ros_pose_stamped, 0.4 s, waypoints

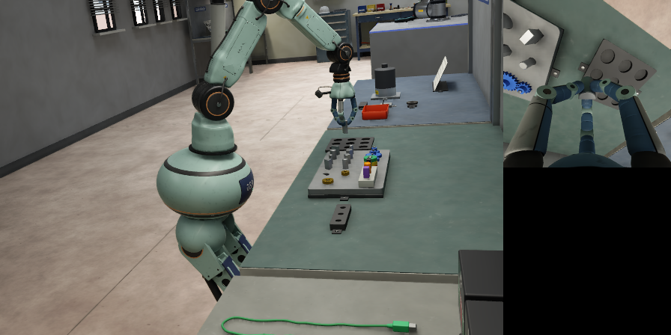R 373 275 97, -1 0 -100, 7 100 0, 12, tips 0 -14 146, 13 6 146, -12 7 147. Base. Camera 627 -1763 572, -28 92 -29, 96 26 -11
pose: {position: {x: 0.3726, y: 0.2753, z: 0.0972}, orientation: {x: -0.035, y: -0.999, z: 0.002, w: 0.004}}
gripper: {position: 0.0122}
thumb: {thumb_x: 0.0000, thumb_y: -0.0142, thumb_z: 0.1458}
index: {index_x: 0.0129, index_y: 0.0062, index_z: 0.1459}
middle: {middle_x: -0.0121, middle_y: 0.0066, middle_z: 0.1465}
base: {forward: 0.0000, left: 0.0000, turn_left: 0.000}

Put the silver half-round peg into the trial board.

pose: {position: {x: 0.3697, y: 0.2266, z: 0.0973}, orientation: {x: -0.247, y: -0.969, z: 0.003, w: 0.004}}
gripper: {position: 0.0001}
thumb: {thumb_x: 0.0000, thumb_y: -0.0037, thumb_z: 0.1404}
index: {index_x: -0.0022, index_y: 0.0012, index_z: 0.1389}
middle: {middle_x: 0.0039, middle_y: -0.0024, middle_z: 0.1366}
